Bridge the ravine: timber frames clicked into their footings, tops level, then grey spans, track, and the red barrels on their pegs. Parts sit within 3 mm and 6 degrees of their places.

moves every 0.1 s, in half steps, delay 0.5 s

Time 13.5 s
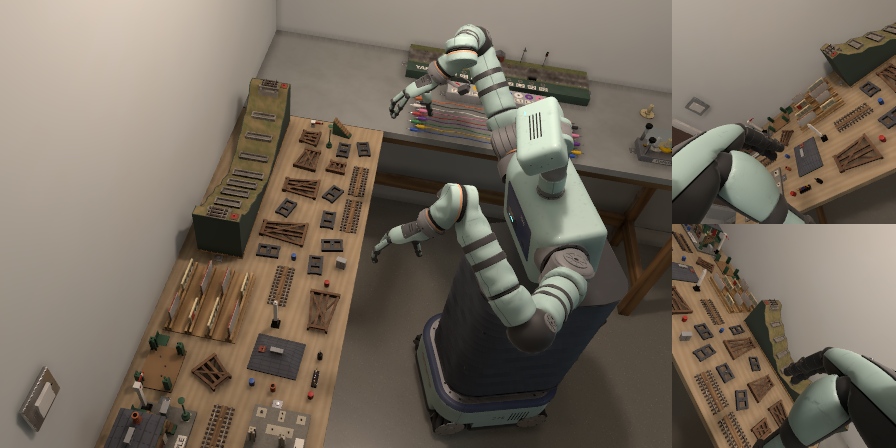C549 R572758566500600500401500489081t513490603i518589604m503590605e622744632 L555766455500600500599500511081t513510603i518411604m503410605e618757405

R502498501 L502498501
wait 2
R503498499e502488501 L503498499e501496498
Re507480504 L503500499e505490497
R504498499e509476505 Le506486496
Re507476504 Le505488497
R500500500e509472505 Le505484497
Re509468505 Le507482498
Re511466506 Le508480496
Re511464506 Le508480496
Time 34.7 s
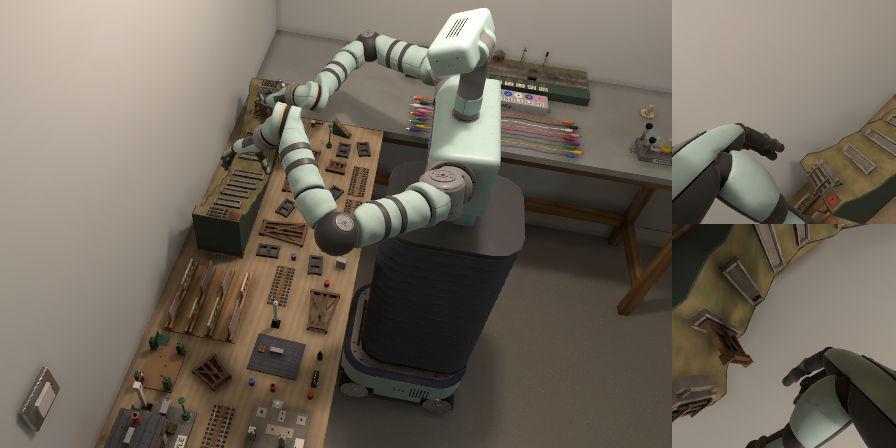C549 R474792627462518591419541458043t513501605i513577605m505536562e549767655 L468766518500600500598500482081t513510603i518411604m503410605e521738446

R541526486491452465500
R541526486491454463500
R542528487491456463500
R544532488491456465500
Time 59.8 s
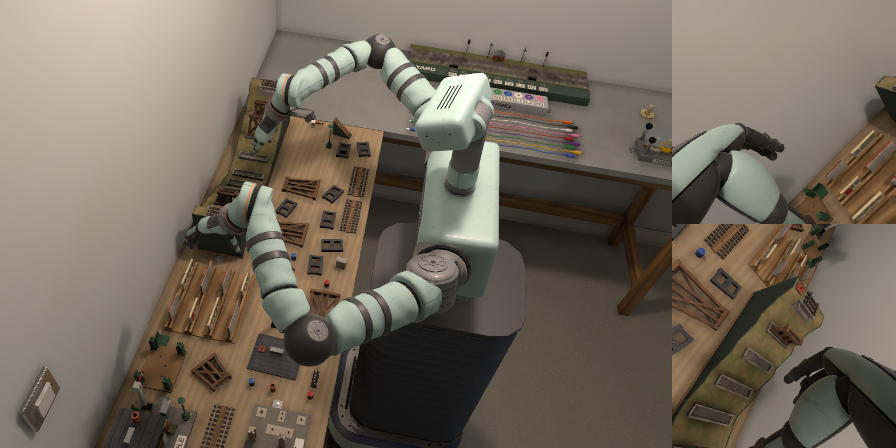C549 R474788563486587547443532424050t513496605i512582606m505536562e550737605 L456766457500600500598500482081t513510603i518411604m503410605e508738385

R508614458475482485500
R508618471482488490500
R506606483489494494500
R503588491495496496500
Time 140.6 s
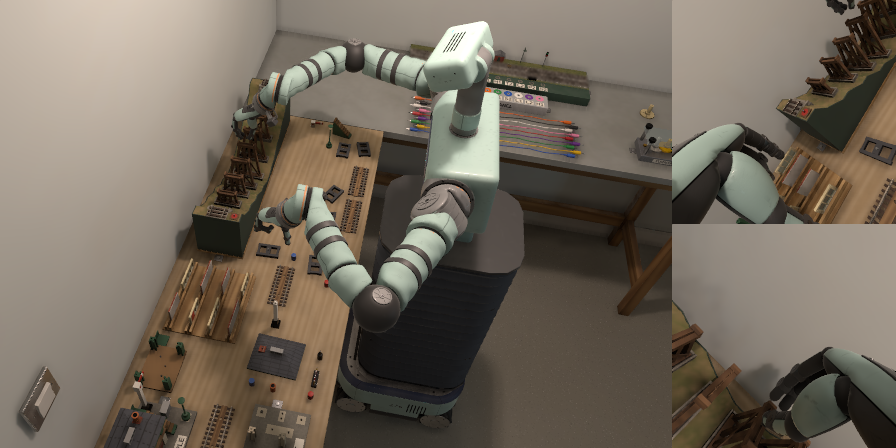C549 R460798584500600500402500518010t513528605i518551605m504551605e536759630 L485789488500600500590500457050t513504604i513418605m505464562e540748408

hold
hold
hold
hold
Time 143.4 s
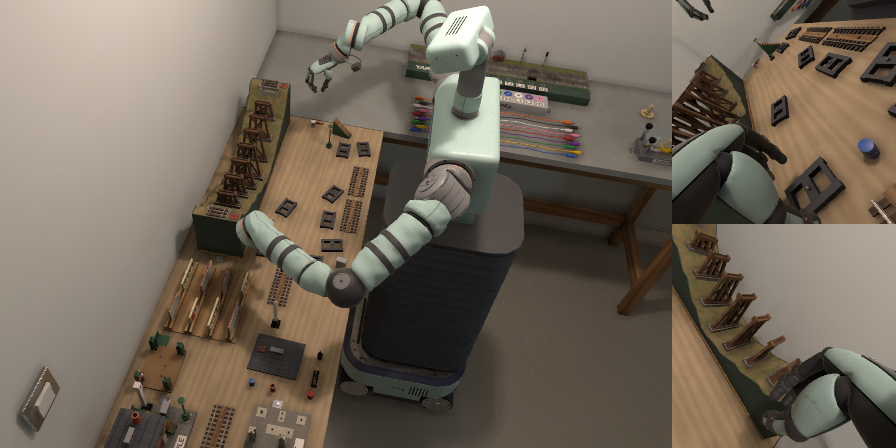C549 R511789628500600500400500492010t513528605i518551605m504551605e591744680 L479837515500600500489500401038t513496605i513426606m505464563e529785445

hold
hold
hold
hold
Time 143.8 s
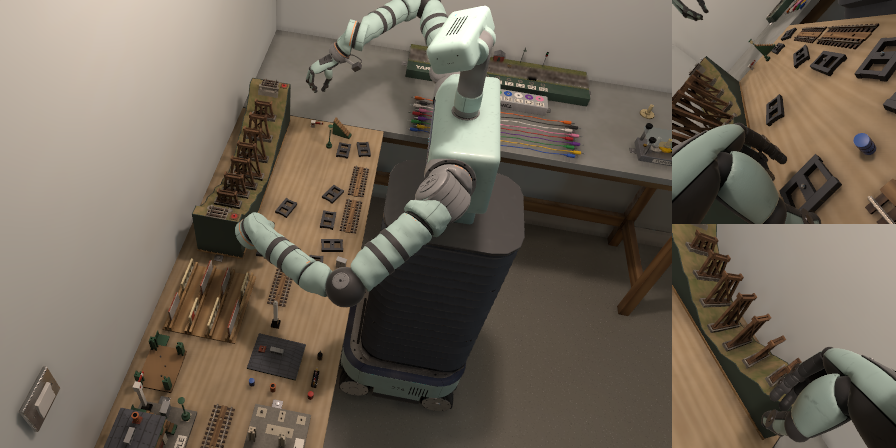C549 R511789628500600500400500492010t513528605i518551605m504551605e591744680 L479838515501600500487500401038t513496605i513426606m505464563e529786446

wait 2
L502506501t500496500i500503500
L501514503
L503518503t500496500i500503500
L504520501t500497500i500504500
L503516499t500497500
L501510498t500497500i500503500
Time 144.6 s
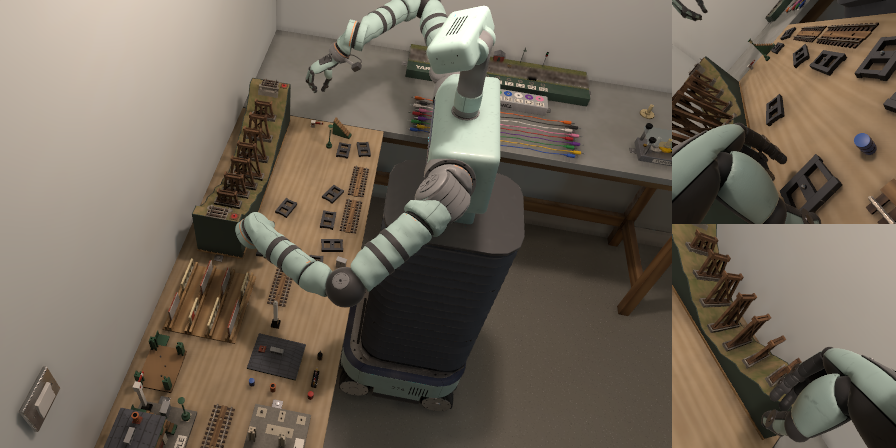C549 R511789628500600500400500492010t513528605i518551605m504551605e591744680 L479838515500600500487500401038t513496605i513426606m505464563e529786446

R501496498 Lt500496500i500504500
L503500499t500496500i500505500
Lt500496500i500505500
Lt500496500i500505500
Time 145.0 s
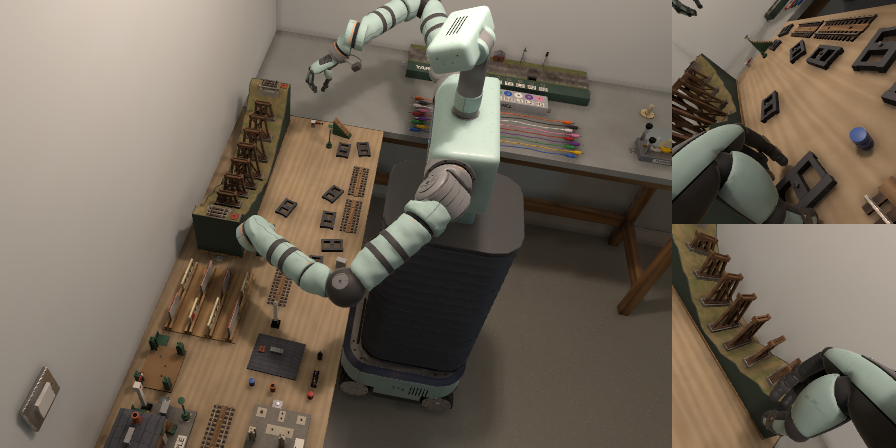C549 R511789628500600500400500492010t513528605i518551605m504551605e591744680 L479842516500600500487500401033t513492605i513430606m505464563e529788448

R503498499 Lt500496500i500506500
Lt500500499i500502500
Lt500494499i500508499m500500499
Lt500488498i501514497m500500497
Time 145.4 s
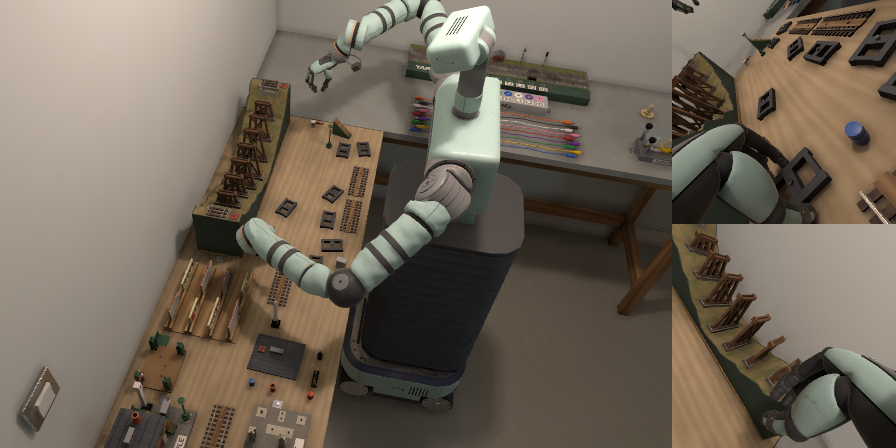C549 R511789628500600500400500492010t513528605i518551605m504551605e590744680 L479844516500600500487500401027t513488605i513433606m505464563e530789448

Lt501484497i502518496
Lt501484497m500500497
Lt501483496i502517496m500500497
hold
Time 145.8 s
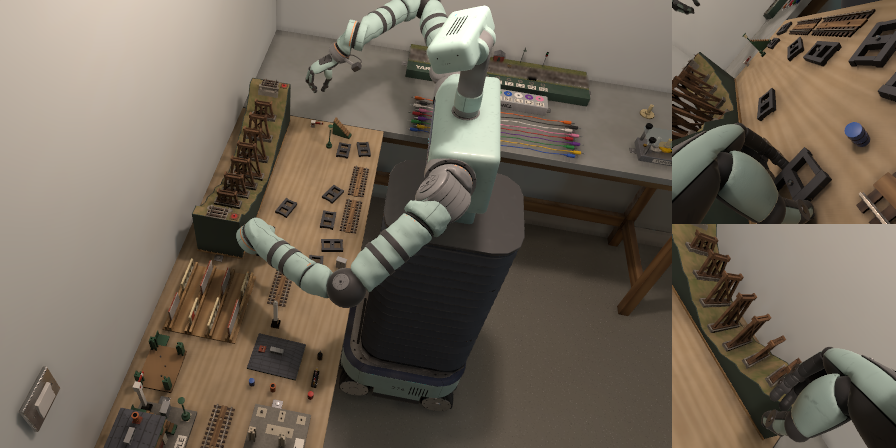C549 R511789628500600500400500492010t513528605i518551605m504551605e590744680 L479844516500600500487500401024t513486604i513435606m505464563e530789448

Lm500500497
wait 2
L502478501500498500500i502518496m500500498
L504456501500496500500
L511430506500486500500
L515412511500472500500t501483497m500499498
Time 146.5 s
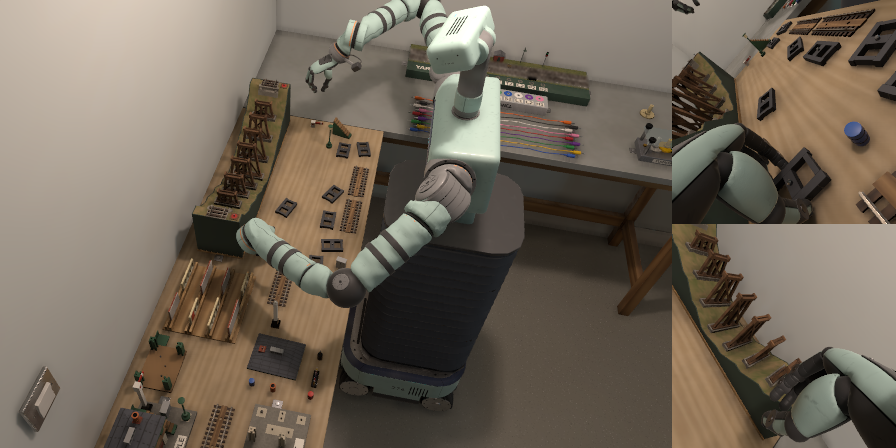C549 R511789628500600500400500492010t513528605i518551605m504551605e590744680 L479844516500600500487500401021t513484604i512437605m505463557e530789448

L515408518500462500500
L511416525500456500500
L504430527503452499500
L495442526503452499500
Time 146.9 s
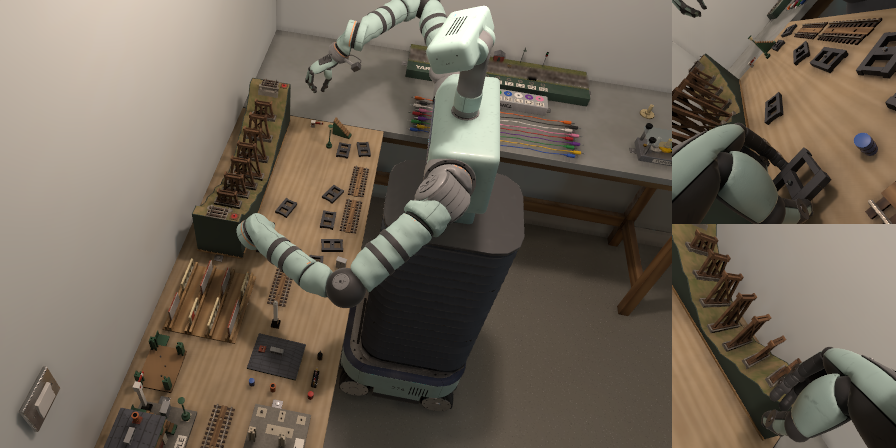C549 R511789628500600500400500492010t513528605i518551605m504551605e590744680 L480838516500600500490500400021t513484604i512437605m505463554e529787446

L488450528500454500500
L484454528500454500500
L477458530502452501500
L473462531502450501500
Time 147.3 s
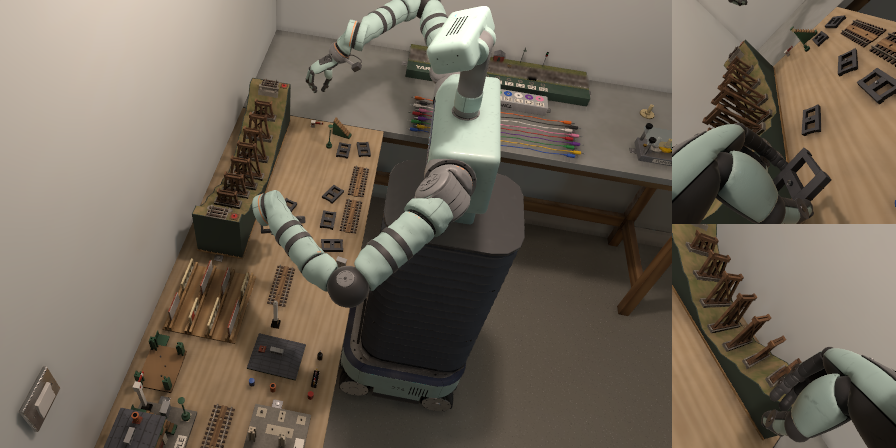C549 R511789628500600500400500492010t513528605i518551605m504551605e591744680 L482820521500600500520500402022t513484604i512437605m505462553e529777440

L463464534502446501500
L453466539500444500500
L441470543500442500500
L430478544500442500500
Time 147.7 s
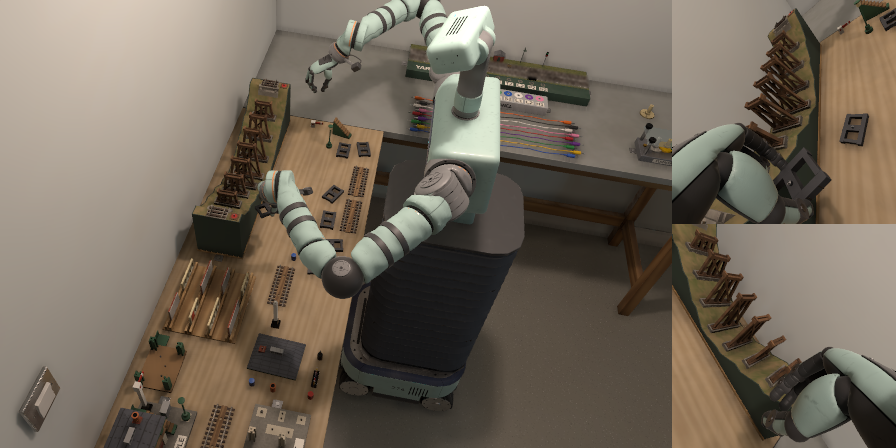C549 R511789628500600500400500492010t513528605i518551605m504551605e590744680 L479809527500600500553500415022t513484604i512437605m505462553e526770442

L429490541500448500500
L437500536501456503500
L456510523501470503500
L475516511499484502500
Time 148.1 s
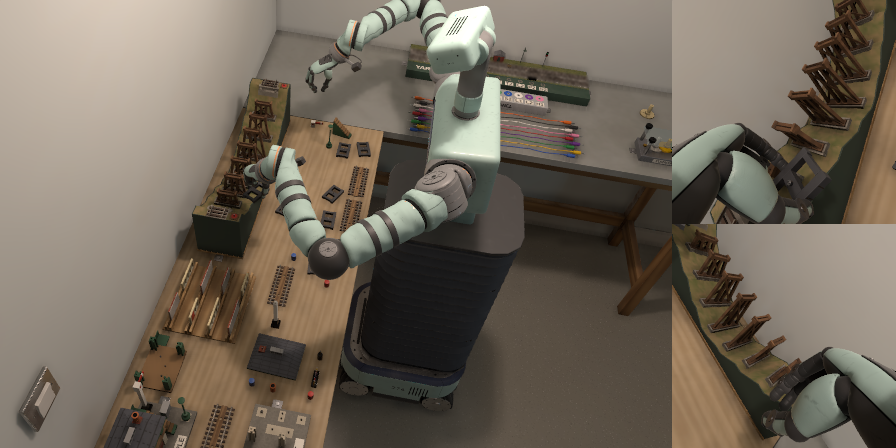C549 R511789628500600500400500492010t513528605i518551605m504551605e590744680 L469802535500600500582500443022t513484604i512437605m505462553e518766451

L491512501
L501502498500498500500
hold
hold
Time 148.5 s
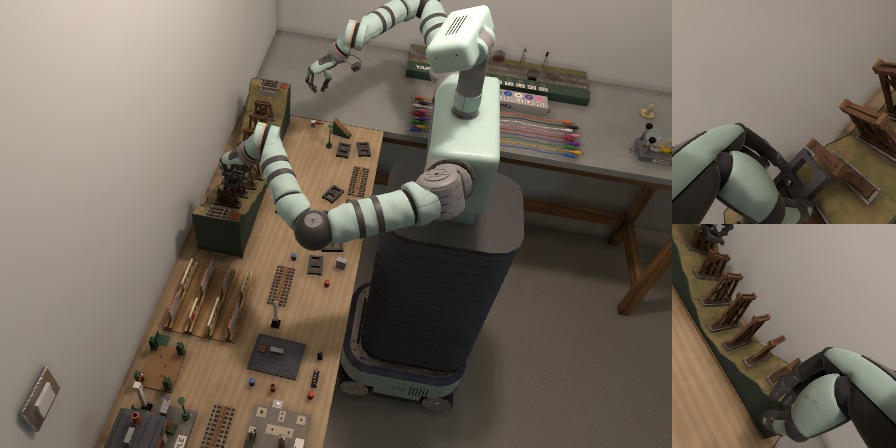C549 R511789629500600500400500492010t513528605i518551605m504551605e590744680 L454801544500600500597500476022t513484604i512437605m505462553e510764469

L503504499502500501500
L502508501504500499500
L503510499
L503510499t500483496
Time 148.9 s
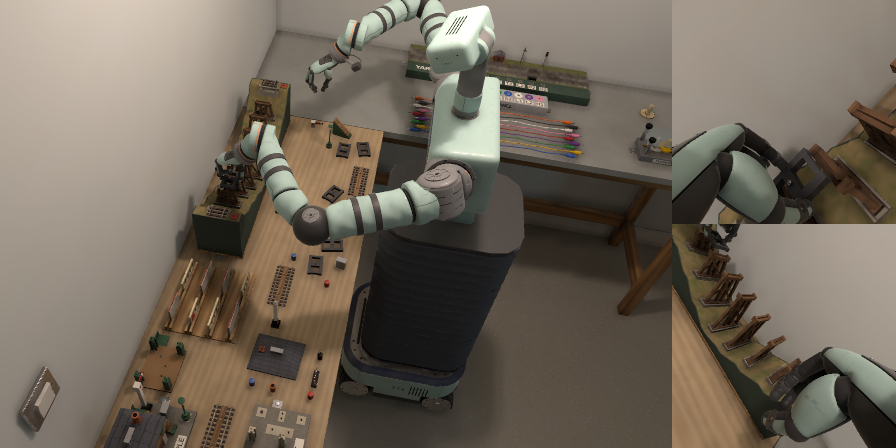C549 R511789628500600500400500492010t513528605i518551605m504551605e591744680 L452803545500600500598500481022t513484604i512437605m505462553e509765473

L503508499
L503504499
hold
hold
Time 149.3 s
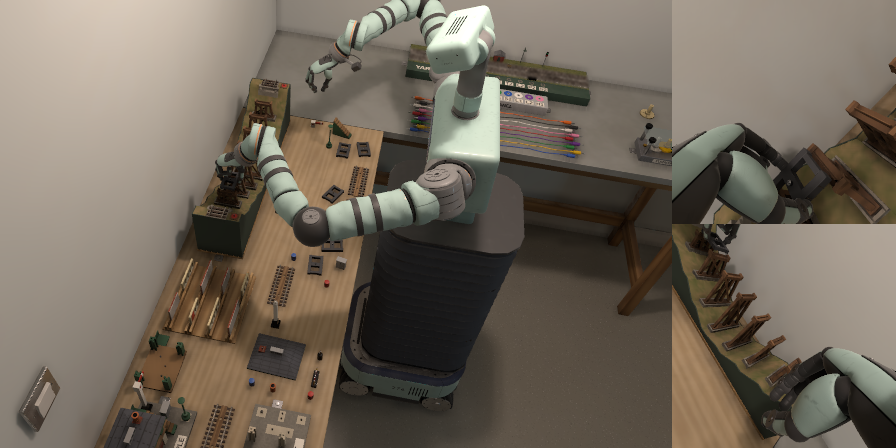C549 R511789629500600500400500492010t513528605i518551605m504551605e591744680 L452805545500600502598500481022t513484604i512437605m505462553e509766473

Lt500491499i501509499
L501496498t500501500i500501500
Li500499500
L503494499t500501500i500499500
L503492497t500501500i500498500
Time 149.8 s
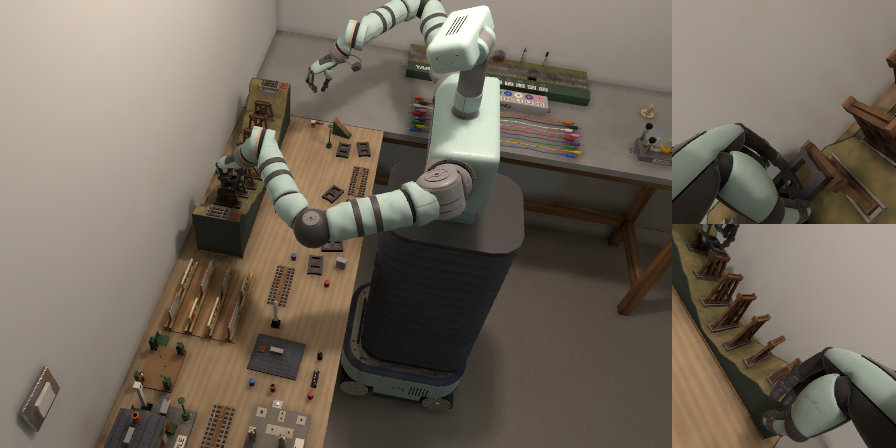C549 R511789628500600500400500492010t513528605i518551605m504551605e591744680 L452807545500600502598500481023t512485605i512437606m505462553e510767473

L503488497500502500500t500502500i500497500
L509468499500510500500t501506500i501494500m500501504
L518452498500520500500t501505500i501496500m500501506
L530456498500536500500t501503500m500501507
L540470499500550500500m500500505
L547486499502558501500m500500504
L549498498502562501500
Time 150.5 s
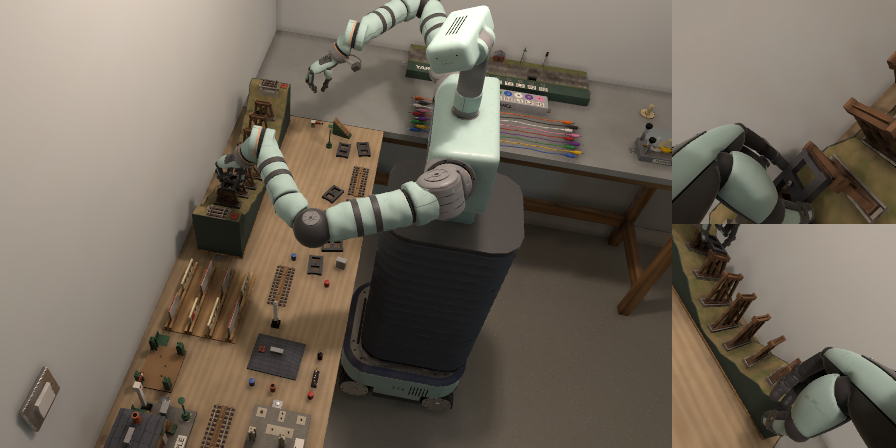C549 R511789629500600500400500492010t513528605i518551605m504551605e591744680 L452806545500600502598500480026t512487605i512434606m505462553e509767473

L549506498500562500500
L549510500500562500500
L549514500501562498500
L551518500501562498500e511530493
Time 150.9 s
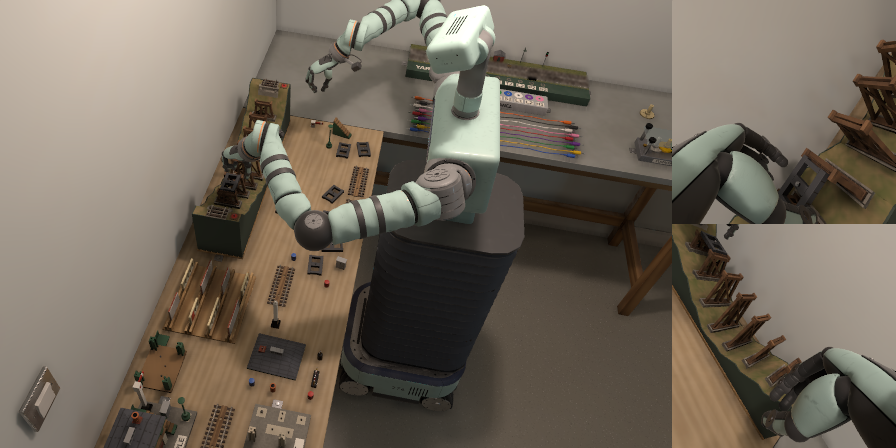C549 R511789629500600500400500492010t513528605i518551605m504551605e591744680 L458797545500600501590500456032t513491605i513430606m505464560e511764467

L551522500500562500500e509532499
L551524500500562500500e505528504
L549524500501562498500e503526510
L549526500501562498500
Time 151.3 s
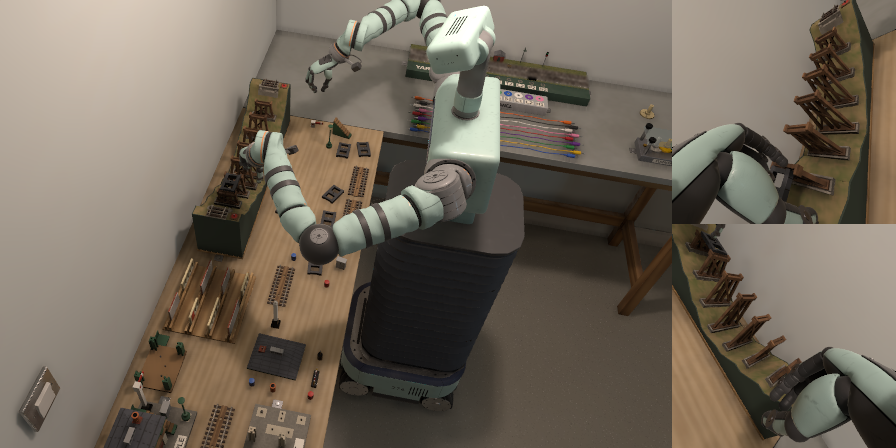C549 R511789628500600500400500492010t513528605i518551605m504551605e591744680 L468799545500600501561501421032t513492605i513430606m505464562e514767460

L549528500500562500500
L551528500500562500500
L551528500500562500500
L549530500498562499500
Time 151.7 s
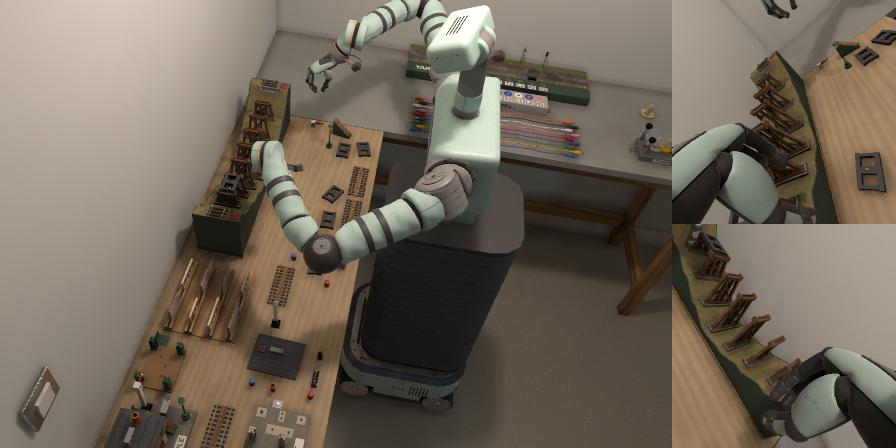C549 R511789628500600500400500492010t513528605i518551605m504551605e591744680 L479804546500600501518501402032t513492605i513430606m505464562e516773459

L549532500498562499500
L549532500500560500500
L549534500500560500500
L551534500500562500500
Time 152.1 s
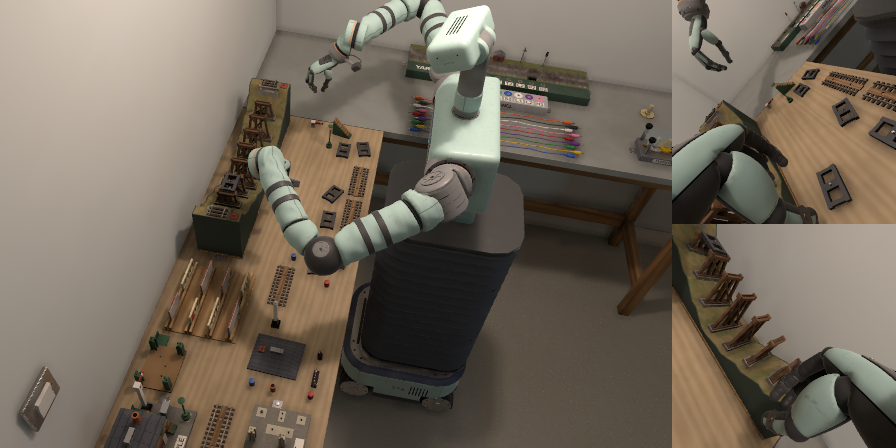C549 R511789628500600500400500492010t513528605i518551605m504551605e591744680 L490810546501600501471501404032t513492605i513430606m505464562e516778462

L549534500499562502500
L549536500499560502500
L549538500500560500500
L547540499500560500500
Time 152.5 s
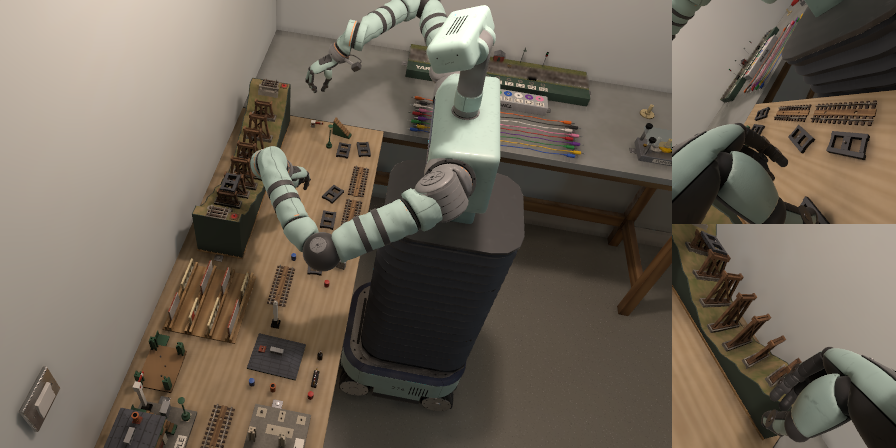C549 R511789628500600500400500492010t513528605i518551605m504551605e591744680 L500817546501600500431501428032t513492605i513430606m505464562e515781467

L542538500500552500500
L537534498500544500500
L526526498500532500500
L517520499499518502500
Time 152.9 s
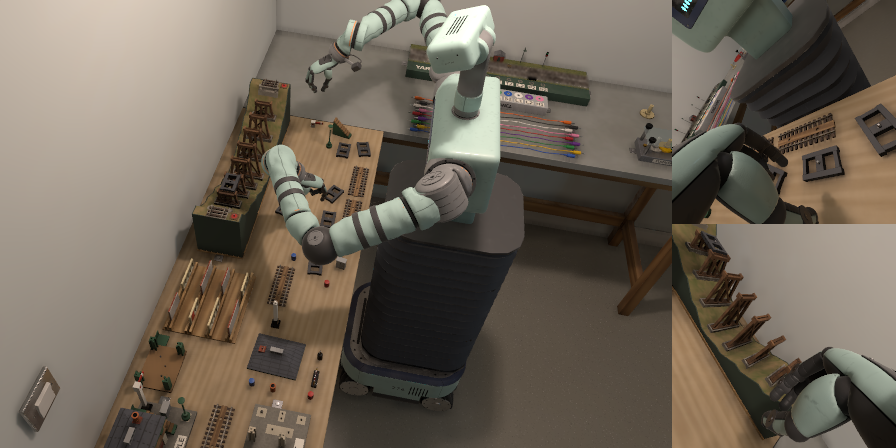C549 R511789629500600500400500492010t513528605i518551605m504551605e591744680 L511826546500600500406500467032t513492605i513430606m505464562e515784474

L510510497499508502500
L503500497500502500500
hold
hold
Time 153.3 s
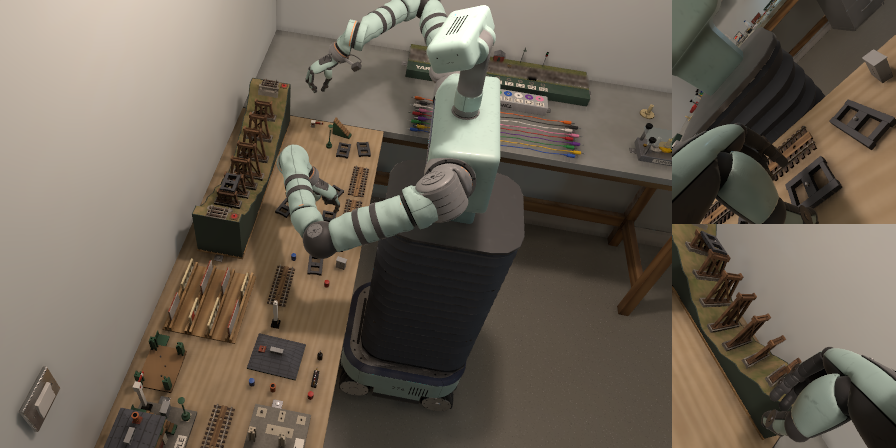C549 R511789629500600500400500492010t513528605i518551605m504551605e590744680 L520835546500600500400500507032t513492605i513430606m505464562e515788481

L503506499e505514504
L502516501
L502520501
L503520499
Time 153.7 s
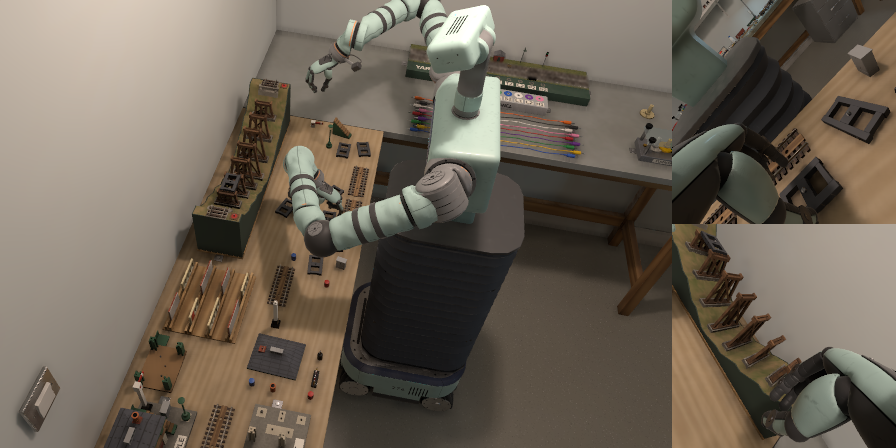C549 R511789629500600500400500492010t513528605i518551605m504551605e590744680 L522838546500600500401500516032t513492605i513430606m505464562e516789483

L503518499
L501510498
L501504496
hold
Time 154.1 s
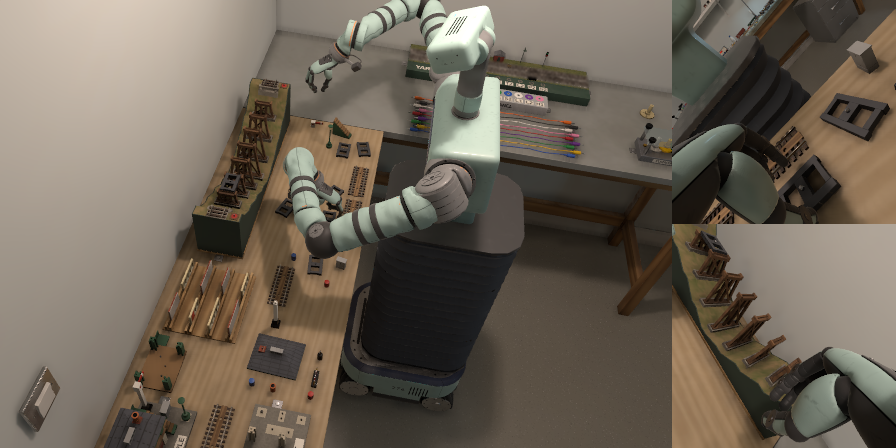C549 R511789629500600500400500492010t513528605i518551605m504551605e590744680 L522840547500600500401500516032t513492605i513430606m505464562e517792484

hold
hold
Lt500497500i500503500
Lt500495500i500505500
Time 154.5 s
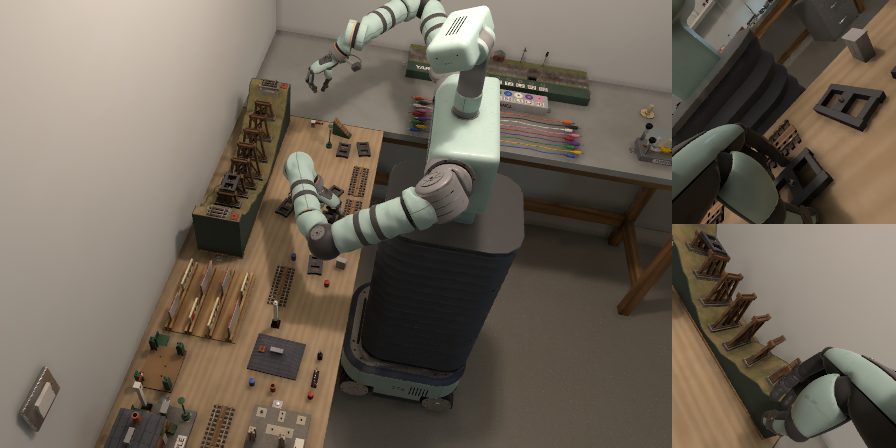C549 R511789629500600500400500492010t513528605i518551605m504551605e590744680 L522844547500600500401500516032t513492605i513430606m505464562e518794485

L501498498
Lt500495500i500505500
Lt500496500i500505500
Lt500496500i500506500
Lt500499500i500503500
Lt500495499i501507499
